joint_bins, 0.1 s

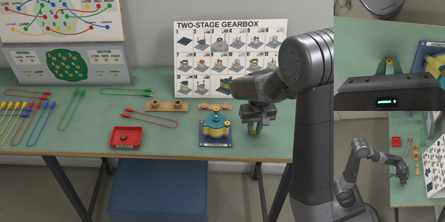R joints 2 35 95 0 50 11, 508 -85 21, 0 0 -100, 22 97 0, 18. Torso joints 405. Base. Camera -88 352 861, 68 -15 -71, -29 -95 -8

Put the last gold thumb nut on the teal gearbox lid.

128 124 126 127 134 87 0 128 128 128 128
